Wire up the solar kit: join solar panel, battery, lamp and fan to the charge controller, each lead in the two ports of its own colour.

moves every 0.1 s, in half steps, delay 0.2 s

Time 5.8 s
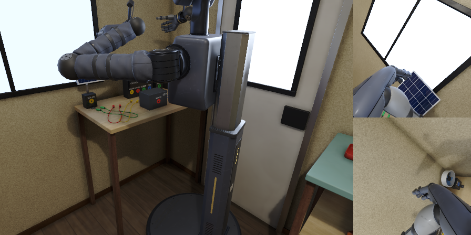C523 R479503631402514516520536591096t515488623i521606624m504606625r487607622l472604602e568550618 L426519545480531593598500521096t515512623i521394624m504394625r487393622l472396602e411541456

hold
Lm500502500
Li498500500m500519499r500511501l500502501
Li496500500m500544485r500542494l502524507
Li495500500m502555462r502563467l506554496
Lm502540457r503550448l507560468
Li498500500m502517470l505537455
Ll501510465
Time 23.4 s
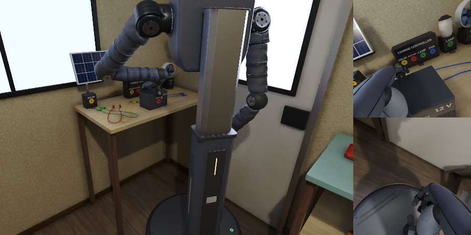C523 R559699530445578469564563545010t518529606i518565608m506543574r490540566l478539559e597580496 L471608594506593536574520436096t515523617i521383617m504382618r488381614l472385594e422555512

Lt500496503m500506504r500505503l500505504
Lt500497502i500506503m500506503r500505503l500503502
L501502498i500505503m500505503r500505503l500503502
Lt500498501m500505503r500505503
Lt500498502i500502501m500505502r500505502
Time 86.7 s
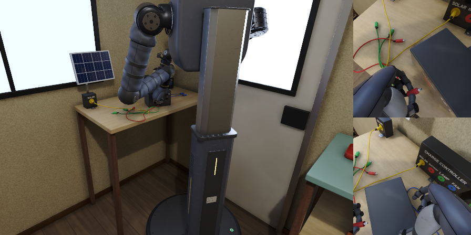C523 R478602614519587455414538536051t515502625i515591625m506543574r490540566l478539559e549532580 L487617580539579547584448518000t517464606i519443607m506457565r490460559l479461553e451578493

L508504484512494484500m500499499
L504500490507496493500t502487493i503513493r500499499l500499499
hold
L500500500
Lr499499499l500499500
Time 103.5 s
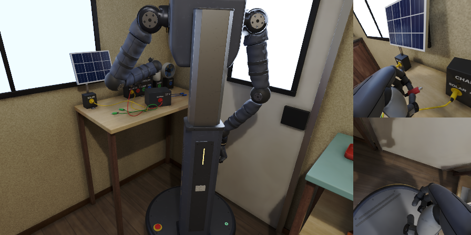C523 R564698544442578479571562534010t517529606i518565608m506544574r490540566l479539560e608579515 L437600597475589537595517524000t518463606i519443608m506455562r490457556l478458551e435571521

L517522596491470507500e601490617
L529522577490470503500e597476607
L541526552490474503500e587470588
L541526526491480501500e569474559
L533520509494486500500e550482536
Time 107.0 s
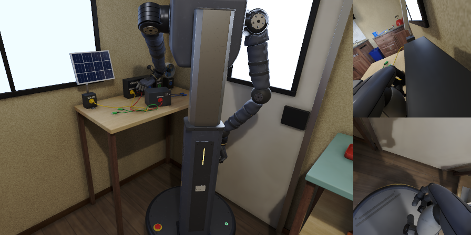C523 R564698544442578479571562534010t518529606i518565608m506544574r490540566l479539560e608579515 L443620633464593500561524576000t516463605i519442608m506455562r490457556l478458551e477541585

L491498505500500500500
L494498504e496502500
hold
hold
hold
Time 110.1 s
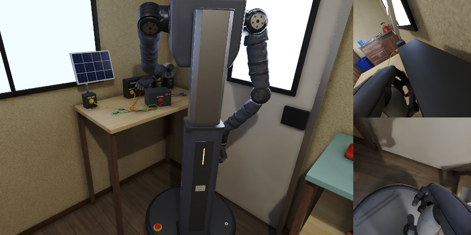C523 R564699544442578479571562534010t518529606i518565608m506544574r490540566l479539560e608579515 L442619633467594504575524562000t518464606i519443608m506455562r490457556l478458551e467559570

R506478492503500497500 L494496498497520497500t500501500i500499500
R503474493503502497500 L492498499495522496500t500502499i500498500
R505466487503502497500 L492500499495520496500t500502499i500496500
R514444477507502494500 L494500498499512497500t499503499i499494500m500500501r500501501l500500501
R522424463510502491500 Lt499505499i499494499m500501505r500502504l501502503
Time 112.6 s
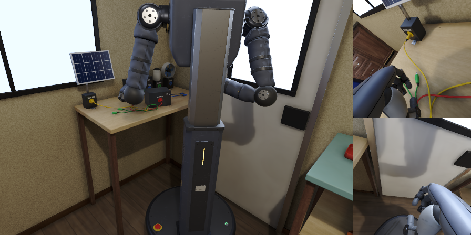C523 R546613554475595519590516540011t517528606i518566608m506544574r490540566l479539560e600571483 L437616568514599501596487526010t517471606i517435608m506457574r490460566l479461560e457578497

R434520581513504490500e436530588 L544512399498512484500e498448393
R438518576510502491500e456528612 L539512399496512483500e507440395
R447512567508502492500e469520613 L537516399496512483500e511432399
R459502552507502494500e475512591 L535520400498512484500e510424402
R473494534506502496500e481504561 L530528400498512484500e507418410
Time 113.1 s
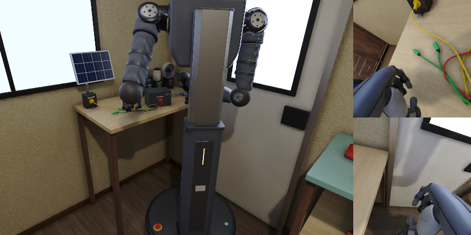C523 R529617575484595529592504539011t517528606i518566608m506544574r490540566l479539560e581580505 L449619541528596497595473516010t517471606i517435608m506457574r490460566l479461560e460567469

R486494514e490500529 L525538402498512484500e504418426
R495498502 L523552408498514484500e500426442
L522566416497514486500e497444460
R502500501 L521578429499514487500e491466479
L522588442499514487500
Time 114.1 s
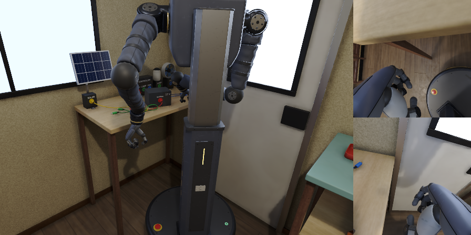C523 R524616581487594532593500538011t517528606i518566608m506544574r490540566l479539560e577581519 L463654502551585483585448495010t517471606i517435608m506457574r490460566l479461560e459545447

L520606493499516487500e487558557
L519604495499516487500e493558564
L518598499498514488500e498558568
L515586500499512491500e500552567
L512570496499510493500
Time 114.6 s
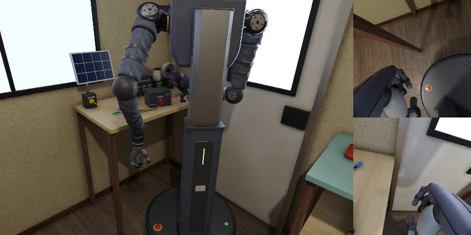C523 R524616581487594532593500538011t517528606i518566608m506544574r490540566l479539560e577581519 L468679500558578476577438485010t517471606i517435608m506457574r490460566l479461560e456560461

L507548494500506496500
L503524497
L501506498500502500500
hold
L500498500500500500500
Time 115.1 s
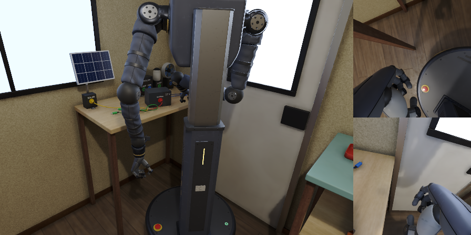C523 R524616581487594532593500538011t517528606i518566608m506544574r490540566l479539560e577581519 L471695499561574472572434479010t517471606i517435608m506457574r490460566l479461560e456570474

hold
B500500502
B500500508
B500500519
B500500530
L499500497 B500500541
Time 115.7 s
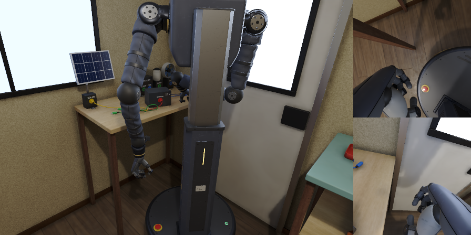C523 R523616581487594532592500539011t517528606i518566608m506544574r490540566l479539560e576581520 L471695498561574472572433480010t517471606i517435608m506457574r490460566l479461560e456570473

B500500550
R498500499 B500500559
B500500566
B500500571
B501500576
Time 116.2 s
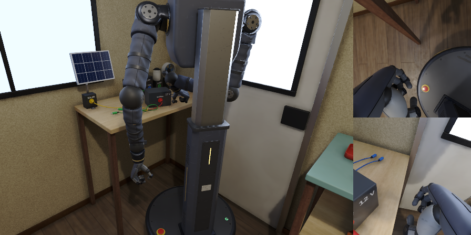C523 R508616578481594529584500555011t517528606i518566608m506544574r490540566l479539560e573581526 L472695487565574484574433493010t517471606i517435608m506457574r490460566l479461560e462569461

R500500500500498500500 B501500579
B500500581
B500500581
L501500499 B501500579
B501500576
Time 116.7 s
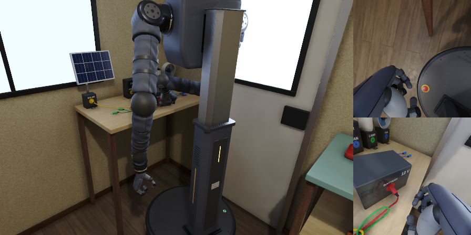C523 R487616568474594522564500577011t517528606i518566608m506544574r490540566l479539560e564581536 L479695470567574503573433514010t517471606i517435608m506457574r490460566l479461560e475569443

B500500572
B500500566
B500500557
B501500549
R501500502 B501500539
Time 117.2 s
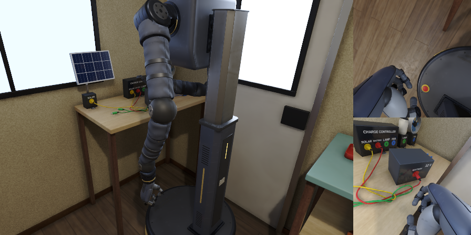C523 R471616554469594514542500591011t517528606i518566608m506544574r490540566l479539560e553581544 L489695457564574520567433533010t517471606i517435608m506457574r490460566l479461560e493569430

L499500503 B500500529
R501500502 B500500518
R502498499500502500500 B500500508
R503500501
hold
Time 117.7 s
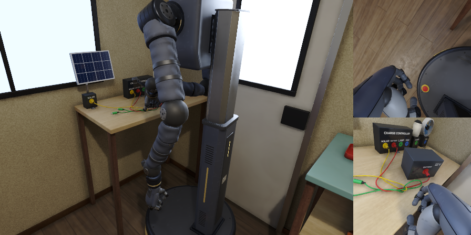C523 R466616546467594511531500595011t517528606i518566608m506544574r490540566l479539560e547581546 L494695453561574527563433541010t517471606i517435608m506457574r490460566l479461560e503569425

hold
hold
hold
R484500509e480500517
R465502522e459500535
R444504535e439498550
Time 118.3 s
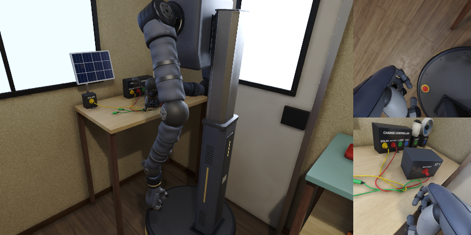C523 R466616547467594511532500595011t517528606i518566608m506544574r490540566l479539560e547581546 L494695453561574527563433541010t517471606i517435608m506457574r490460566l479461560e503570425

R430504544e427492560
R422502549500498500500e417482568
R418502551e415474568
R422502549e420468563
R430502544e431466552
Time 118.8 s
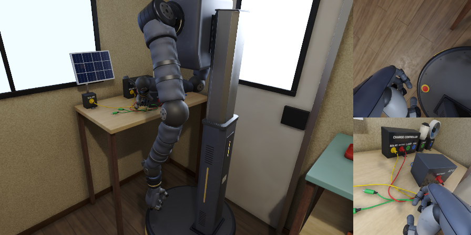C523 R453617555467594511532500595011t517528606i518566608m506544574r490540566l479539560e531580559 L494695453561574527563433541010t517471606i517435608m506457574r490460566l479461560e503569425

R446502535e446470541
R461500523498498501500e461476530
R479498513e480486517
hold
hold
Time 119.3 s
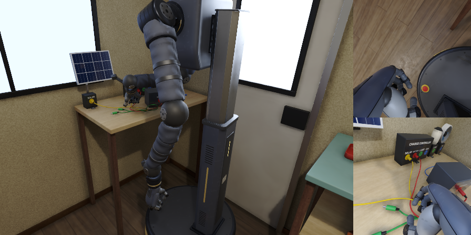C523 R434618566467594511531500595011t517528606i518566608m506544574r490540566l479539560e514572572 L494695453561574527563433541010t517471606i517435608m506457574r490460566l479461560e503570425

hold
R491506503500494500500e492492513
R478512509500486500500e482484527
R467518515500480500500e477478533
R463526516499476498500e478478530
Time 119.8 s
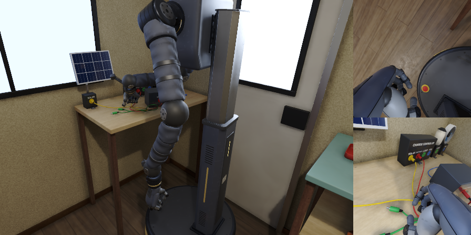C523 R433618567467594510529500596011t517528606i518566608m506544574r490540566l479539560e513570573 L494695453561574527563433541010t517471606i517435608m506457574r490460566l479461560e503569425

R468532513499476498500e486484522
R478536509500480500500e495494510
R489534504500488500500
R496528501
R500516500
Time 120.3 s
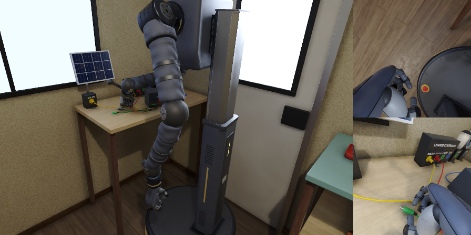C523 R425626570467594504510500600011t517528606i518566608m506544574r490540566l479539560e508566580 L494695453561574527563433541010t517471606i517435608m506457574r490460566l479461560e503570425

R500506500
hold
hold
R500504500t500505500i500495500
R500506500
Ri500495500
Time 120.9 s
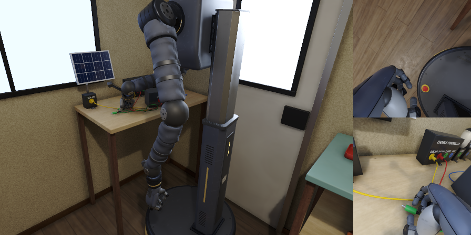C523 R424629570466594503508500600011t518528606i518566608m506544574r490540566l479539560e508566579 L494695453561574527563433541010t517471606i517435608m506457574r490460566l479461560e503570425

R502508499i501495500
Ri501495500
Rt500502500i501495500
Rt499503500i500495500
Rt500503499i501495498
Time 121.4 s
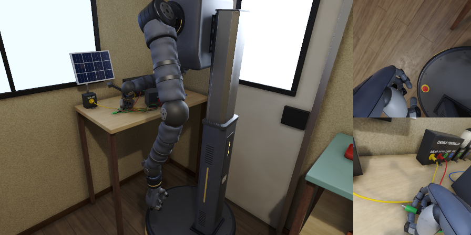C523 R424629571466594503508499600003t518533606i518560608m506543574r490540566l479539560e508566578 L494695453561574527563434541010t517471606i517435608m506457574r490460566l479461560e503570425

Rt501515492i503485491m500500497r500500498l500500498
Rt503524484i505477483r500500497l501500497
Rt504526482i506476481m500500497r500500497
Ri506476482m500500497r500500497l501501497
Rm500500497r500500497
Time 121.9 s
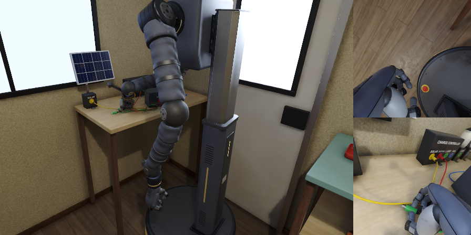C523 R424629571466594503508499600000t518535605i519557607m506543572r490540564l479539558e508566578 L494695453561574527563433541010t517471606i517435608m506457574r490460566l479461560e503570425

Rt503526482m500500497r500500497l500500498
R501500497m500500497r500500497l500500498
R502478499497502499500
R503454508496506495500i506474481m500500497r500501497l500501498
R509440533495514491500t503524483i506476482m500500497l500501498
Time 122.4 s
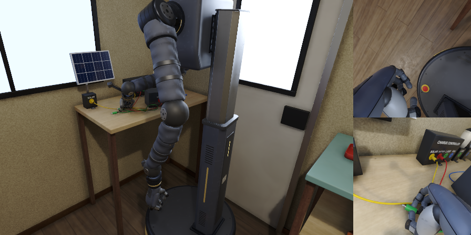C523 R424629570466594503508499600000t518537605i519557607m506544567r490540560l479540554e508566578 L494695453561574527563433541010t517471606i517435608m506457574r490460566l479461560e503570425

R518442561494522487500t503520487i505479486m500500497r500501498l500501498e497482541
R524450585492524488500t502517490i504482489m500500497r500501498l500501498e502480550
R521454594492524490500t502516490m500501498e508480550
R516456598493524492500i504483490r499501499l500501499e504478545
R511454597494524496500t501513493i503486493m500502500r499502499e502476544
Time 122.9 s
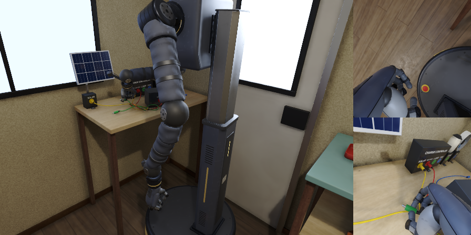C523 R427617579473596503520503598000t518537606i518557607m506544563r491541557l478541552e508563587 L494695453561574527563433541010t517471606i517435608m506457574r490460566l479461560e503570425

R516462598496522499500i503486492m500501500
R528476596496522501500r500501500
R549500589497522505500m500500501
R564520580499520509500
R576536570500520513500e583516535
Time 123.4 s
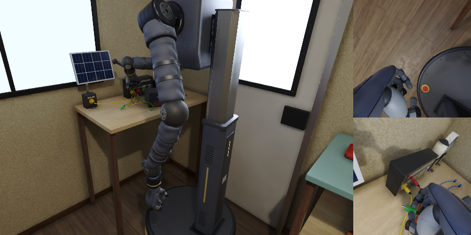C523 R433606608478597502542508590000t518536606i518557608m506545562r490543555l478542550e512558599 L494695453561574527563433541010t517471606i517435608m506457574r490460566l479461560e503569425

R579542560501520515500e588516530
R577544553501518516500e589516521
R570540546502516518500e585512514
R555528539503512516500
R539518529502508512500
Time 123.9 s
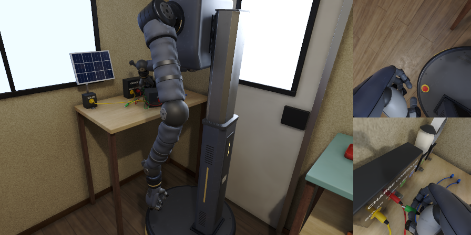C523 R451615626467594507556514581000t518536606i518557608m506545563r490543555l478542550e533562606 L494695453561574527563433541010t517471606i517435608m506457574r490460566l479461560e503570425

R521508518t501517490i503484490
Rt502520487i504482487
Rt502522485i505480485
Rt503524483i505478483
Rt503527479i506475479
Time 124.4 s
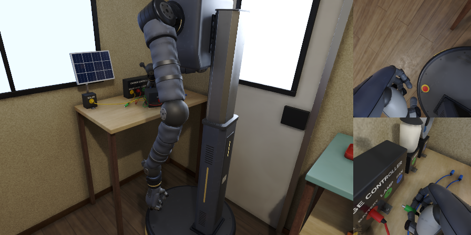C523 R460619632459591510560519578000t519535606i519556608m506545563r490543555l478542550e544563608 L494695453561574527563433541010t517471606i517435608m506457574r490460566l479461560e503569425

hold
hold
Rt503527480
hold
hold
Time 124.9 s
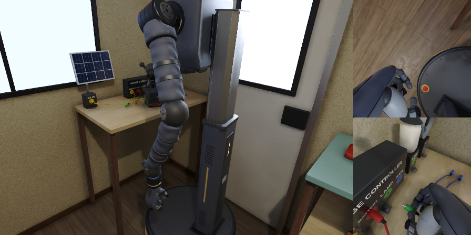C523 R460619632459591510560518578000t519536606i518557608m506545563r490543555l478542550e544563608 L494695453561574527563433541010t517471606i517435608m506457574r490460566l479461560e503569425

hold
hold
R496502512495502497500
R489504525489504493500
R484504533485504492500
R480502534483502493500
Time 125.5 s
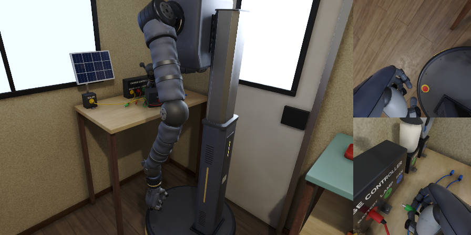C523 R460619633460591509561519577000t519536606i518557608m506545563r490543555l478542550e543563608 L494695453561574527563433541010t517471606i517435608m506457574r490460566l479461560e503569425

R478502530488502496500
R481500525
R485498518499500498500
R489498512
R491498509
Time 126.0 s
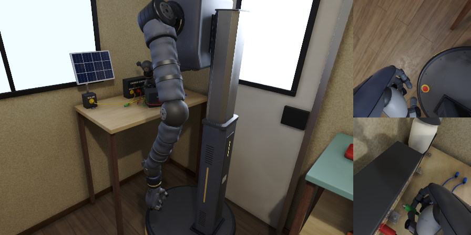C523 R455620640464593501564524573000t519536606i518557608m506545563r490543555l478542550e535561609 L494695453561574527563433541010t517471606i517435608m506457574r490460566l479461560e503569425

R491500511
R493500511
R493500511
hold
hold
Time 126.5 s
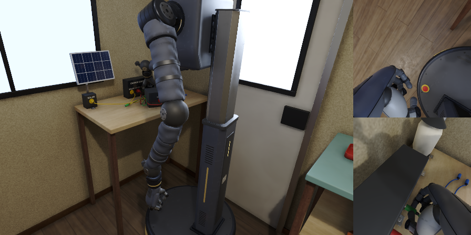C523 R453620641465594501564524573000t519536606i519556608m506545563r490543555l478542550e532560609 L494695453561574527563433541010t517471606i517435608m506457574r490460566l479461560e503569425

hold
R492498509497506499500
R487498513497514497500
R484496514497520497500
R482496516496522495500
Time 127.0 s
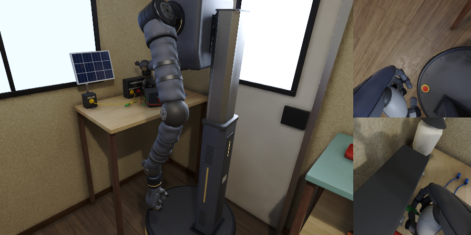C523 R452620642465594501567524571000t518536606i518557608m506545563r490543555l478542550e531560609 L494695453561574527563433541010t517471606i517435608m506457574r490460566l479461560e503569425

R481496519496520495500
R479496520497518497500
R484498516497512499500
hold
R487498511
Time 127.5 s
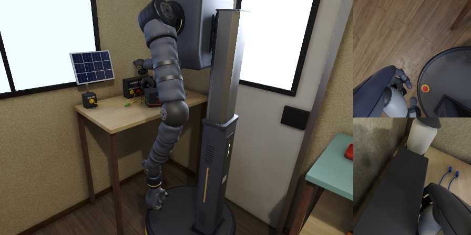C523 R451619643469595504579523557000t514537605i518557608m506545563r490543555l478542550e522558606 L494695452561574528563433540010t517471606i517435608m506457574r490460566l479461560e503569425

hold
R487498511500498500500
R492500507501488502500e510496511
R497500503504478505500
R502500499504474505500
R505500496503478503500
R503500497501486502500
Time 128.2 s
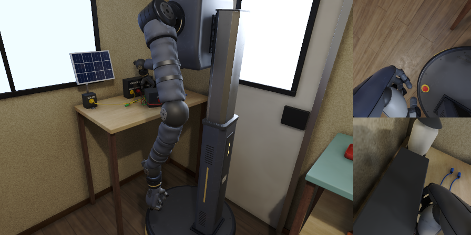C523 R451619643468595503575524562000t514537606i518557608m506545563r490543555l478542550e525558608 L494695453561574527563433541010t517471606i517435608m506457574r490460566l479461560e503570425

hold
R501500497500498500500t504524482i506476481
Rt504526480i506474479
Rt503521486i505479485
R500500500t501508496i502492496
R499502503t500499500i500501500
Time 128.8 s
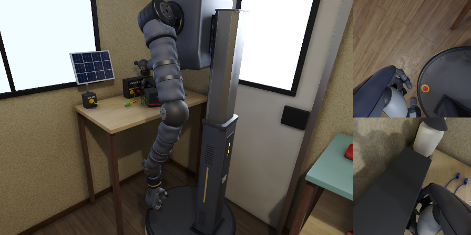C523 R451619643466594501568524570000t517537606i518557608m506545563r490543555l478542550e529559609 L494695453561574527563433541010t517471606i517435608m506457574r490460566l479461560e503569425

Rt500498500i500502500
Rt500497500i499503500
Rt500496501i499504500
R502498499t500493500i499507499m500499505r500498504l500498503
R509482497t501493500i500505499m500498507r500499504l501497504
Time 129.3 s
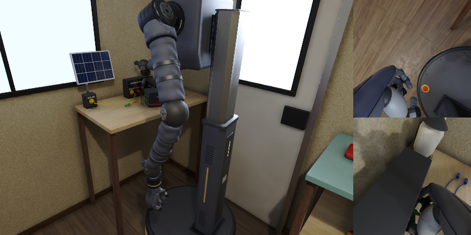C523 R451619643466594501568524570004t517533606i518560609m506545563r490543555l478542550e529559609 L494695453561574527563433541010t517471606i517435608m506457574r490460566l479461560e503569425

R517464494500496500500t501498500m500498507r500498507l500498504
R515454487503484501500m500500506r500499504l501498504
R509450476505472503500t500502500m500500504
R499452466508464504500m500500503r500500502l501499503e537490522
R493454460508462504500r500500502e528488520
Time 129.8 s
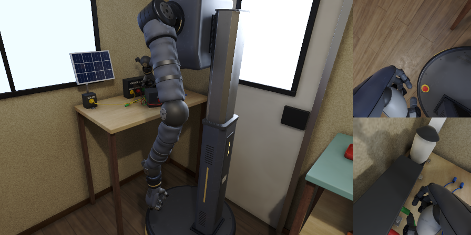C523 R454613642465594500564524573012t518528607i518566608m506543571r490540562l478539555e533559611 L494695453561574527563433541010t517471606i517435608m506457574r490460566l479461560e503569425

R488456458507462502500i499499500r500500502e522488516
R485460456505464503500r500500502l500501501
R485466454506462504500
R484472453506462504500l500501501
R482484451507462502500
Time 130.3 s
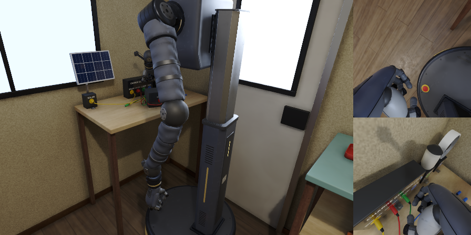C523 R451600630463593494532519593010t517529606i517565608m506543574r490540565l479539559e541556616 L494695453561574527563433541010t517471606i517435608m506457574r490460566l479461560e503569425

R478498453507462502500
R473514458505462503500
R471528463505464503500e501500502
R470532466505462503500
R470528468506462504500
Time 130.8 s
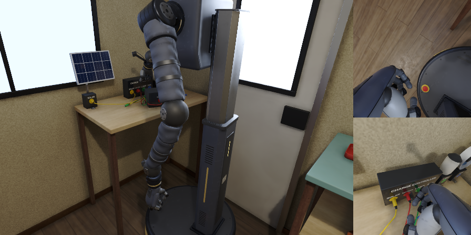C523 R446599618465593486498514599010t517529606i517565608m506543574r490540566l479539559e542556616 L494695453561574527563433541010t517471606i517435608m506457574r490460566l479461560e503569425

R473522465506462504500
R475522462505462503500
R479520461505464503500
R480520460505464503500
R484522459505462503500
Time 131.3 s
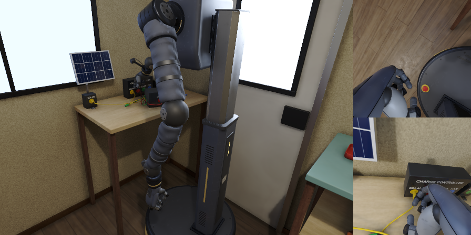C523 R438606608469593479464508593010t517529606i517565608m506543574r490540566l479539559e541556616 L494695453561574527563433541010t517471606i517435608m506457574r490460566l479461560e503570425

R489522460505462503500e496494506
R491522461505462503500e496492506
R493522460505464503500e495494504
R496520461504466501500
R496516463504468501500
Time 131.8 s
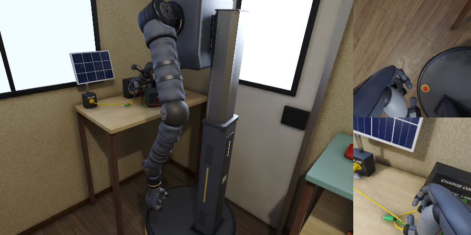C523 R435612597475593474434503575010t517529606i517565608m506543574r490540566l479539559e540555616 L494695453561574527563434541010t517471606i517435608m506457574r490460566l479461560e503570425

R494510470503472501500
R495506478503480501500
R498502488501490502500
R501500496500496500500
hold
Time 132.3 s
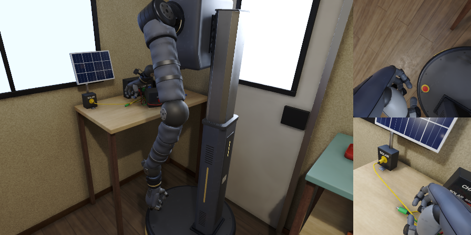C523 R434616589481594472418500558010t517529606i517565608m506543574r490540566l479539559e538554617 L494695453561574527563433541010t517471606i517435608m506457574r490460566l479461560e503570425

hold
R496518493
R491534484
R491540484
R495534491
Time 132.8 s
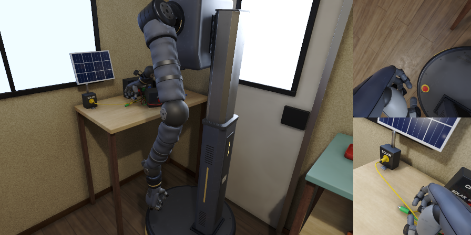C523 R434618588481594472417500556010t517529606i517565608m506543574r490540566l479539559e538555616 L494695453561574527563433541010t517471606i517435608m506457574r490460566l479461560e503570425

R497526497
R495516504
R494512506
R491512505
R491512503
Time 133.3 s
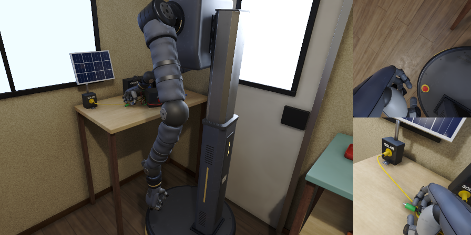C523 R432625586481594472417500556010t517529606i517565608m506543574r490540566l479539559e535558612 L494695453561574527563433541010t517471606i517435608m506457574r490460566l479461560e503570425

R493512504500502500500
R497512503
R499512503
hold
R500504500
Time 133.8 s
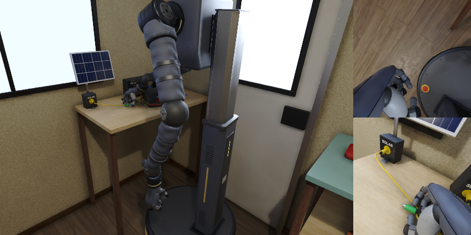C523 R430628587481594472418500557010t517529606i518565608m506543574r490540566l479539559e534559611 L494695453561574527563433541010t517471606i517435608m506457574r490460566l479461560e503570425

Ri500501501
hold
Rt500504500i500497501
R500504500t500505500i500496501
R497506499i500496501
R497510499t500503500i500495500
Ri500496501
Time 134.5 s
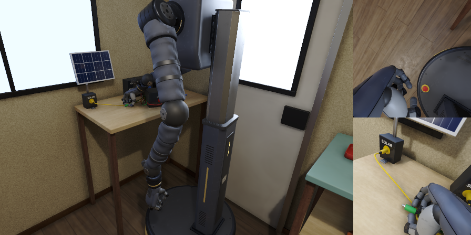C523 R430629588480594472418500557005t517532606i518561608m506543574r490540566l479539559e533560610 L494695453561574527563433541010t517471606i517435608m506457574r490460566l479461560e503570425

Rt500497500i500498501
Rt501509495i502491496m500500499r500500499l500500499
Rt503520487i504482488m500500497r500500497l500500497
Rt504528481i505477482l501500497
Rt504526483i505477483m500500497r500500497
